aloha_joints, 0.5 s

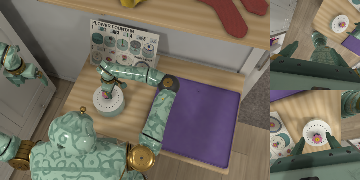R joints 111 26 -99 105 -109 103 -27, 432 -80 1095, 0 0 -100, -95 31 0, 72. L joints 168 41 -119 101 -83 130 -173, 326 217 1367, 0 -1 -100, 2 -100 1, 110. Torso joints 368. Base. Camera -164 -280 2279, 45 6 -89, 3 -100 -6
[2.926, 0.719, -2.084, 1.770, -1.450, 2.267, -3.020, 1.00, 1.945, 0.455, -1.726, 1.825, -1.897, 1.790, -0.473, 0.65, 0.368, 0.000, 0.000, 0.000]

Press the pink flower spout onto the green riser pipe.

done
